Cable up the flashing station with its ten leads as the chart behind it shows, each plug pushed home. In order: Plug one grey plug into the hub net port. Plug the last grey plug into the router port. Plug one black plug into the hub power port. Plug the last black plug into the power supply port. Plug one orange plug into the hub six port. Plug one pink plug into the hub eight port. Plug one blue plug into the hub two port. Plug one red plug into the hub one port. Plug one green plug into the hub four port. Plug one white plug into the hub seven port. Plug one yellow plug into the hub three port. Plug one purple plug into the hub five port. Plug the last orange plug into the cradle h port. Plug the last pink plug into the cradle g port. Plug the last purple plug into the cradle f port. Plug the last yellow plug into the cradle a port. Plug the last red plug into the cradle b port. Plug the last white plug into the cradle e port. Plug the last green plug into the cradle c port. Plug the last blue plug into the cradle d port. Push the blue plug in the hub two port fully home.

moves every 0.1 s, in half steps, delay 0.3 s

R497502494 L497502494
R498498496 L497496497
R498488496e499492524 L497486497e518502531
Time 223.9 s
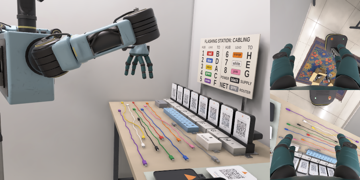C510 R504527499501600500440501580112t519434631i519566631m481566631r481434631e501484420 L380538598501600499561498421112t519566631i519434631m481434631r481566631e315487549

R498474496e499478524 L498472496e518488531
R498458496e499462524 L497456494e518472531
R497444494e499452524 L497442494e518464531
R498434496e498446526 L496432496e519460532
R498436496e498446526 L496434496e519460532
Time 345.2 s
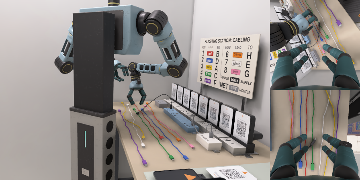C510 R504581591507594466402500479039t519472631i519527631m481528631r481473631e557523559 L480548633562570464439571535039t519527631i519472631m481472631r481528631e389528605

R501496493500550500500
R500498494500550500500
R500502494500548500500
R501510496500538500500
R503520500500528500500
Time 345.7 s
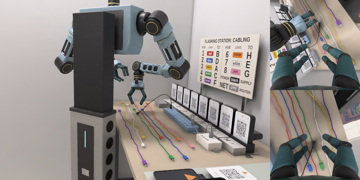C510 R504580590495594466401500515039t519472631i519527631m481528631r481473631e559524553 L480548633562570464439571535039t519527631i519472631m481472631r481528631e389528605

R503526503
R503528506
R502522504
hold
hold
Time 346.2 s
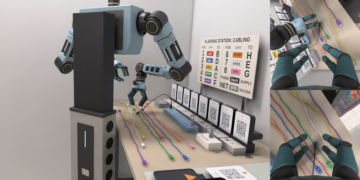C510 R504583590487594468408500540039t519472631i519527631m481528631r481473631e559526548 L480548633562570464439571535039t519527631i519472631m481472631r481528631e389528605

hold
hold
R500506497t500511500i500489500m500489500r500510500
R498514496t500508498i500489498m500490498r500510498
R497524492t500504500i500496500m500497500r500503500
R495532490501500501500t500504500i500496500m500496500r500504500
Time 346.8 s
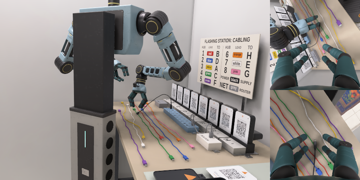C510 R504586591486594468408500540039t519472631i519527631m481528631r481473631e558526548 L480548633562570464439571535039t519527631i519472631m481472631r481528631e389528605

R494536489
R495536490
R498532493t500507498i500491498m500491498r500509498
R498528496t500515494i500478491m500478491r500522491
R500520497t500499500i500501500m500500501r500500501
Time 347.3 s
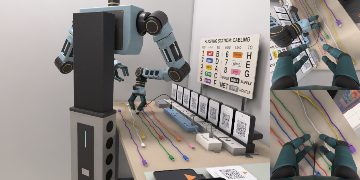C510 R504591590486594468408500540020t519482631i519518631m481519631r481481631e557527547 L480548633562570464439571535039t519527631i519472631m481472631r481528631e389528605

R499514499i500506502
Rm500511504r500490504
Rm500510504
R501506496r500498501
Rm500501500
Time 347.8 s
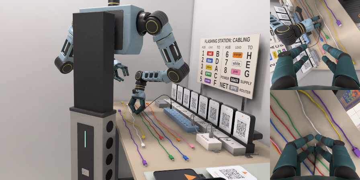C510 R503595590486594469408499540008t519487630i519511629m481510628r481488630e556528547 L480548633562570464439571535039t519527631i519472631m481472631r481528631e389528605

Rr500497500
hold
Rr500496501
hold
Rm500500501
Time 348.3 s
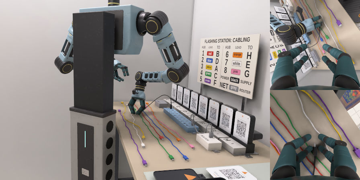C510 R503596590486594469408499540016t519483631i519516631m481517631r481485631e556528547 L480548633562570464439571535039t519527631i519472631m481472631r481528631e389528605

R501502496r500496502
hold
R503500494
Rr500495502
hold
R500500494m500499500
hold
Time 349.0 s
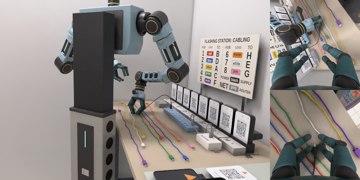C510 R503596589486594469408499540017t519483631i519516631m481517631r481485631e556528547 L480548633562570464439571535039t519527631i519472631m481472631r481528631e389528605

hold
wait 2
Rm500486496r500514496
Rm500484494r500516494
Rm500484493r500516493
Rm500485493r500515493
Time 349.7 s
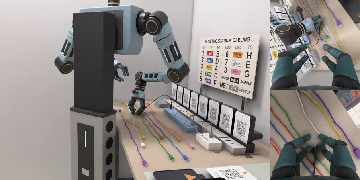C510 R503596589486594469408499540017t519483631i519516631m481516631r481483631e556528547 L480548633562570464439571535039t519527631i519472631m481472631r481528631e389528605

Rr500515493
hold
hold
hold
hold
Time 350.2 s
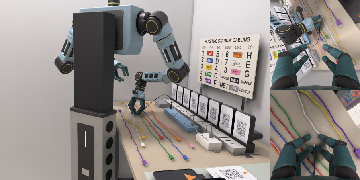C510 R503596589486594469408499540017t519483631i519516631m481511630r481488630e556528547 L480548633562570464439571535039t519527631i519472631m481472631r481528631e389528605

R501494499 Lt500503500i500498500m500498500r500502500
R501486499
R501472501503498500500
R502460504504496501500
R503450511509486503500
R506444520513476504500
R510440531520466505500
R510436536523460508500
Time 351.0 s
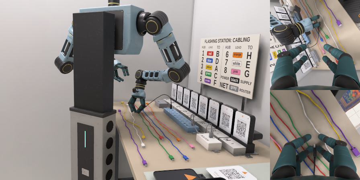C510 R503592589486594470408499539017t519483631i519516631m481511630r481488630e557527546 L480548633562570464439571535043t519530631i519471631m481470631r481529631e389528605

R513434539526458508500
R511436538524456509500
R513438536526456508500
R511442535526456508500
R511454532526458508500
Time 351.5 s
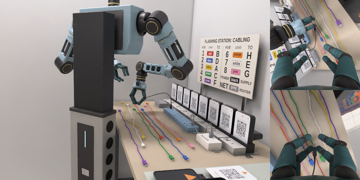C510 R505581596488597479402491518017t519483631i519516631m481511630r481488630e562523549 L480548633562570464439571535043t519530631i519471631m481470631r481529631e389528605

R509468528524458509500
R508480524524458509500
R508486521526456508500
R506488520526456508500
R508490518526456508500
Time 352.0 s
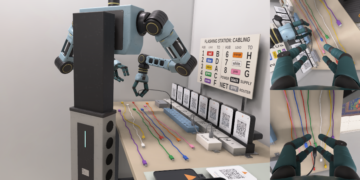C510 R507570603486599493402485486017t519483631i519516631m481511630r481488630e567518551 L480548633562570464439571535043t519530631i519471631m481470631r481529631e389528605

R508492518526458508500
R509492520526458508500
R508490521526458508500
R508490521526456508500 L501498496
R506490520527456509500 L512500487
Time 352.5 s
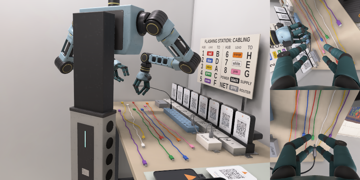C510 R509568608481598505412486455017t519483631i519516631m481511630r481488630e572515549 L480548633562570464439571535043t519530631i519471631m481470631r481529631e389528605

R508492518527456509500 L528502476501500501500
R508492518527458509500 L548504460
R509492520526460508500 L562506451
R508492515520466508500 L564512458
R506494511514474505500 L553516470
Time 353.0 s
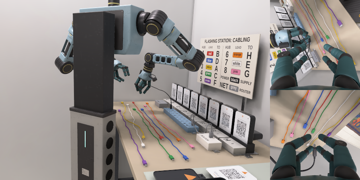C510 R510566613472595516431492428017t519483631i519516631m481511630r481488630e576512546 L482548631562570464439571535043t519530631i519471631m481470631r481529631e390528605

R502496507510484504500 L536516485
L524514492
hold
hold
R500498497 L501500499
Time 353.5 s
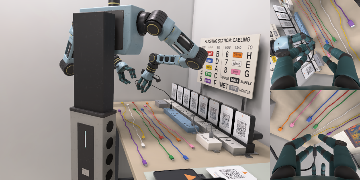C510 R512565616464591521449499414017t519483631i519516631m481511630r481488630e578509544 L493551624561571465438570535043t519530631i519470631m481470631r481529631e396531606

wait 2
L499500499
L500502497503504500500t500495500i500505500m500505500r500496500
L505508494507508498500
L515516492513514495500i500505500r500496500
L525526488520520494500t500495500i500505500m500505500r500496500
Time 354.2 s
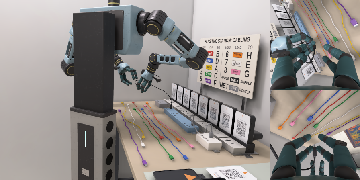C510 R512565616464591522450500414017t519483631i519516631m481511630r481488630e578509544 L495552624561571465439571535043t519530631i519470631m481470631r481529631e397532606

L531532485522524494500i500505500m500505500r500496500
L528532482524526492500t500496500i500505500r500496500e520508502
L521530481518520492500t500496500i500505500m500505500r500496500e514506497
L511524477513514495500t500496500i500505500m500505500r500496500
L502518477t500496500i500505500r500496500
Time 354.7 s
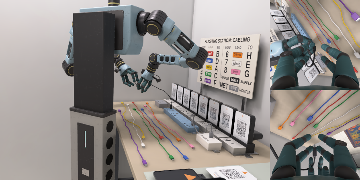C510 R512565616464591522450500414017t519483631i519516631m481511630r481488630e578509544 L498555623560572465445569547029t519523631i519477631m481477631r481524631e399532607

L498512482t500496500i500505500m500505500r500496500
L495508487t500496500i500505500m500505500r500496500
Lt500496500i500505500r500496500
Lt500496500i500505500m500505500r500499500
Lt500496500i500505500m500505500r500502500
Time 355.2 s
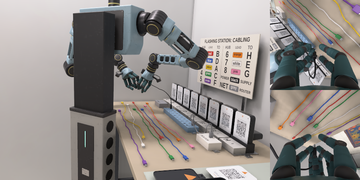C510 R512564616464591522450500414017t519483631i519516631m481511630r481488630e578509544 L501560619558574466452565558016t519517631i519484631m481483631r481519631e400533606

Lt500496500i500505500m500499500
Lt500496500i500505500m500499500
Lt500496501i500505500
Lt500496500
Li500501500m500501500
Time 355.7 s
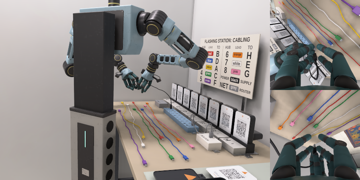C510 R512565616464591522450500414017t519483631i519516631m481511630r481488630e578509544 L501561618558574466452565558003t519511631i519491631m481488631r481517631e400533605

Lt500493496i500511494m500512495r500490497
Lt500498498i500506497m500506498r500495499
Lt500497498i500506497m500506498r500496499
Lt500497499
hold
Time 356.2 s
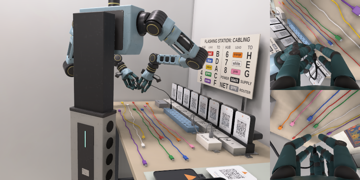C510 R512565616464591522450500414017t519483631i519516631m481511630r481488630e578509544 L500561618558574466452565558000t519507631i519494631m481488631r481517630e400533605

hold
hold
Lt500497499i500505498
hold
hold
Lt500498499
hold
hold
Li500504498
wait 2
Lt500499499i500503498m500503499r500499500
Lt500507500i500493500m500495500r500504500
Lt500518501i500480501m500485501r500512501
Lt500522501i500475501m500481501r500515501
Lt500517500
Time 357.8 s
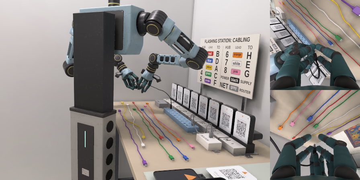C510 R512565616464591522450500414017t519483631i519516631m481510630r481488630e578509544 L501561618558574466452565558000t519508631i519495631m481490630r481515630e400533605

Lt500508499
Li500495499
hold
Lt500499500i500500499
hold
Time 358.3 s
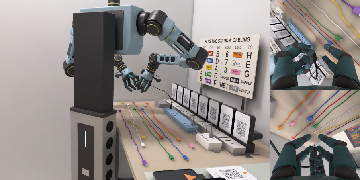C510 R512565616464591522450500414017t519483631i519516631m481510630r481488630e578509544 L500561618558574466452565558044t519531631i519470632m481471631r481529631e400533605

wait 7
L497496500
L494492500
L490486505499498499500
L487484505
L486480509494494500500
L485478510490490502500
L484476515485484505500
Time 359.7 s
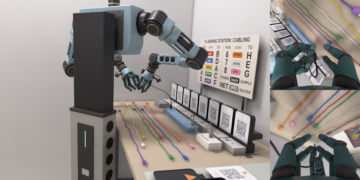C510 R512565616464591522450500414017t519483631i519516631m481510630r481488630e578509544 L500560619558574466452566558043t519530631i519470631m481470631r481530631e399533605

L482474516483480506500
L484474518480478506500
L485476516480480506500
L489480512485482505500
L492484509489488503500
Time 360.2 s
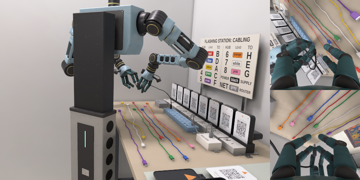C510 R512565616464591522450500414017t519483631i519516631m481510630r481488630e578509544 L497556621560572465446569549043t519530631i519470631m481470631r481530631e398532606

hold
hold
L499498499499498501500
hold
hold
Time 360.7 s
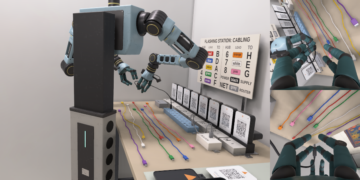C510 R512565616464591522450500414017t519483631i519516631m481510630r481488630e578509544 L495552624562570465439571536043t519530631i519470631m481470631r481530631e397532606

hold
L504506496503504497500t500497500i500503500m500504499r500497500
L510514493507510496500t500495500i500504500m500506499r500495500
L521524489512516490500i500504500m500505500
L526532486517520488500t500495500i500504500m500505500r500495500
L528536482517522488500t500495500i500504500m500504500r500495500
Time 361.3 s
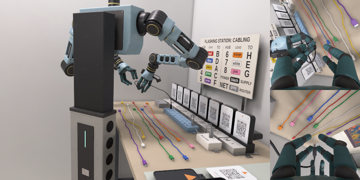C510 R512565616464591522450500414017t519483631i519516631m481510630r481488630e578509544 L495552624561571465439571535043t519529631i519470631m481471631r481530631e397532606

L523534481515518490500i500504500m500505500r500495500
L513526480510512493500t500496500i500504500m500505500r500495500e507506487
L504518479t500496500i500504500m500504500r500495500
L499512480t500496500i500504500m500504500r500495500
L497508483t500496500i500504500m500504500r500495500
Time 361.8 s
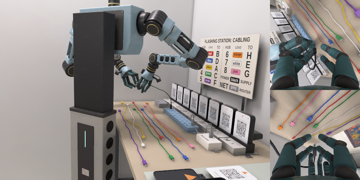C510 R512565616464591522450500414017t519483631i519516631m481510630r481488630e578509544 L500558621562570463449571549029t519522631i519476631m481478631r481522631e400533606

Lt500496500i500504500m500504500r500495500
L497502494t500496500i500504500m500504500r500495500
Lt500496500i500504500m500504500r500495500
Lt500496500i500498500m500504500r500495500
Lt500496500m500504500r500495500
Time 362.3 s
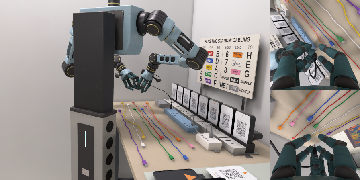C510 R512565616464591522450500414017t519483631i519516631m481510630r481488630e578509544 L501561618562569463452571552018t519516631i519482631m481484631r481515631e399533603

Lt500496500m500499500r500501500
Lt500495501m500499500r500501500
Lt500495500
Lt500499499m500502499r500498499
Lt500493496i500512496m500514495r500486494
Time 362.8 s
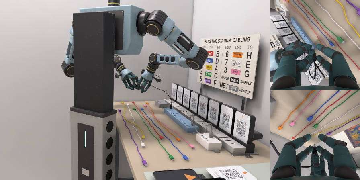C510 R512565616464591522450500414017t519483631i519516631m481510630r481488630e578509544 L500561618562569463452571552012t519510631i519481631m481487631r481512632e399533603

Lt500485491i500527488m500528486r500472485
Lt500477485i500537477m500538474r500462473
Lt500480486i500532478m500540471r500460470
Lt500486491i500524485m500533479r500467478
Lt500492495i500515492m500526486r500474486
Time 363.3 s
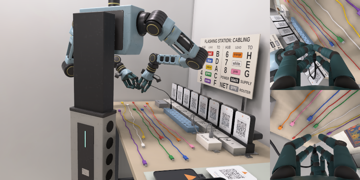C510 R512565616464591522450500414017t519483631i519516631m481510630r481488630e578509544 L500561618562569463452571552000t519501628i519490628m481489631r481510631e399533603

Lt500498498i500506497m500517492r500483492
Rm500493497r500508497 Lt500505501i500496501m500507497r500492497
Rm500501500r500501500 Lt500506502i500493502m500505498r500494498
Rt500498500i500502500m500502500r500498500 Lr500494498
Rt500495500i500505500m500504500r500496500 Lt500498500i500503499m500513495r500487495
Rt500489500i500511500m500513500r500487500 Lt500486492i500521489m500528485r500472484
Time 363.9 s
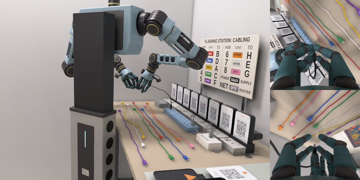C510 R512565616464591522450500414017t519483631i519516631m481511630r481488630e578509544 L500561618562569463452571552000t519504628i519489628m481488631r481510631e399533603

Rt500491500m500515500r500486500 Lt500477485i500534478m500540472r500461471
Rm500512501r500489500 Li500530479m500540470r500461469
Lt500487492i500522487m500534478r500466477
Lt500493496i500513493m500526486r500474485
Lt500499499i500504498m500517492r500483491
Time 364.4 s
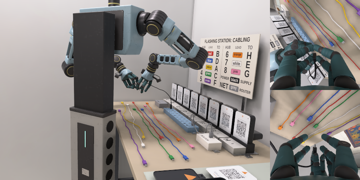C510 R512565616464591522450500414036t519473631i519525631m481524630r481476631e578509544 L500561618562569463452571552000t519501626i519491627m481489631r481509631e399533603

R501498496 Lt500505502i500494502m500508497r500492497
R505492494 Lt500507503i500491503m500505498r500495498
R514486488 Lr500494498
R522476485 Lt500493496i500510495m500521490r500479489
R535474478499500499500 L499498499503502503500t500480488i500528483m500534478r500466477
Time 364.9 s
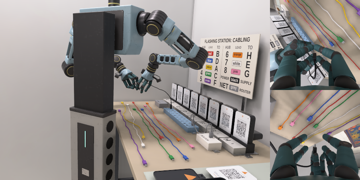C510 R512564616464591522450500414039t519473631i519527631m481527631r481472631e578509544 L500561618562569463452571552000t519504628i519489628m481488631r481510631e399533603

R547476470497500494500 L499498499507502507500t500476485i500535477m500540470r500460469
R562486460494500489500 L494496500512506514500t500484490i500525484m500537474r500463473
R580496449491500483500 L493494502519508523500t500491495i500516491m500530482r500470481
R594504440487500479500 L490492502522510532500t500497498i500507496m500522489r500478488
R603510434484500476500 L490490502525510535500t500503502i500498501m500512495r500487495
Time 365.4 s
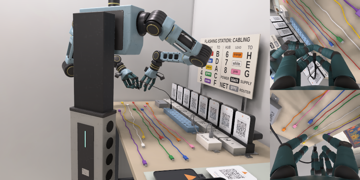C510 R518560612465591521449500414039t519473631i519527631m481527631r481472631e581506539 L500561618560571464451569553000t519501626i519491626m481489631r481509631e399533604

R593510439485498478500 L489490503527510536500t500508503i500490503m500505498r500495498
R576510448488498481500 L489490503527510536500t500507503i500491503
R551506463 L489492503524508533500t499500500i500501500m500512495r500487494
R528504479494500492500 L490494505521508528500t500486493i500521491m500528485r500472484
L492494503515506519500t500476485i500534478m500540471r500461470
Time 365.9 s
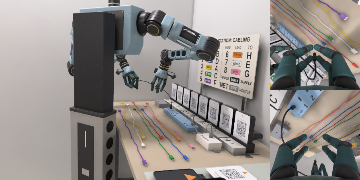C510 R537561600478597513450500414039t519473631i519527631m481527631r481472631e586497529 L498560619541587473442548566004t519506628i519486628m481488631r481511632e404533611

Lt500480487i500530480m500540471r500460470
Lt500487492i500520487m500534478r500466477
Lt500493497i500511494m500526486r500474485
L499500499t500499500i500502499m500517492r500483492
Lt500506503i500493503m500508497r500492497
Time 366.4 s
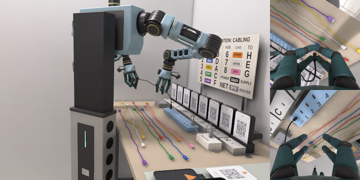C510 R542562597482598510450500413039t519473631i519527631m481527631r481472631e587494525 L497559620526595482439530573000t519502626i519492626m481489631r481509631e411532617

Lt500507503i500490503m500505498r500495498
Li500492503
Lt500493496i500510495m500521490r500479489
R497498500 Lt500480488i500528484m500534478r500466477
Lt500476484i500535477m500540470r500460469
Lt500484490i500524484m500537474r500463473
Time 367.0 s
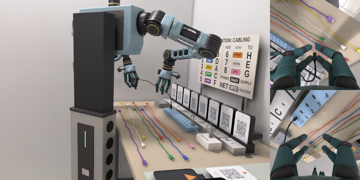C510 R542562597482598510450500413039t519473631i519527631m481527631r481472631e587494525 L497559620526595482439530574008t519508629i519484629m481487631r481511632e411532617

Lt500491495i500516491m500530482r500470481
Lt500497499i500507497m500522489r500478489
Lt500503502i500497502m500513495r500487495
Lt500507504i500490504m500505498r500495498
Lt500507503
Lt500498499i500502499m500514494r500485493
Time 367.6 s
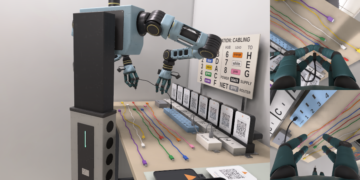C510 R542562597482598510450500413039t519473631i519527631m481527631r481472631e587494525 L497559620526595482439530574000t519503627i519491626m481489631r481510631e411532617

Lt500485491i500522488m500529483r500471482 B500500498
Lt500475484i500535476m500541470r500460469 B499500494
Lt500481487i500529480m500540470 B498500491
Lt500488493i500519489m500533479r500467478 B498500489
Lt500494497i500510495m500525486r500475486 B498499488
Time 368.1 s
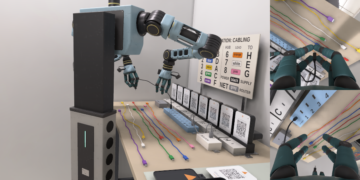C510 R542562597482598510450500414039t519473631i519527631m481527631r481472631e587494525 L497559620526595482440530574000t519502626i519491626m481488631r481509631e411532617

Lt500501501i500501500m500516493r500484493 B497499486
Lt500507503i500492503m500507497r500493497 B497499484
Lt500507503i500490503m500505498r500494498 B497500483
Li500492503 B497500483
Lt500491496i500512495m500522489r500478489 B497499483
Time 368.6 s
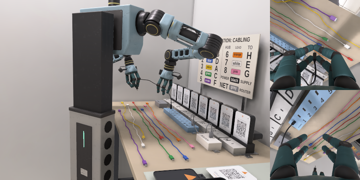C510 R544562592483598511446500416039t519473631i519527631m481527631r481472631e586494519 L500559617525595481443530576000t519503627i519490626m481488631r481510631e414532618

Lt500480488i500530483m500536477r500465476 B497499483
Lt500476485i500535477m500540470r500460469 B497499483
Lt500485491i500524485m500537475r500464474 B497500484
Lt500491495i500515492m500529483r500471482 B498500486
Lt500498499i500506497m500521490r500479489 B498500489
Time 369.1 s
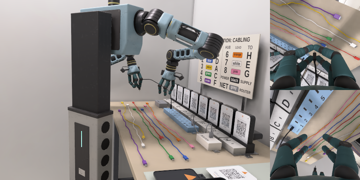C510 R546562586484598512441500419039t519473631i519527631m481527631r481472631e584494510 L503559613524595480448530580000t519502626i519491626m481489631r481509631e418532619

Lt500504502i500497501m500512495r500488495 B498499491
R497500500 Lt500508503i500490503m500505498r500495498 B499500494
Lt500507503 B500500496
Lt500496498i500505498m500517492r500482491
Lt500483491i500524487m500532481r500468480 B499500498
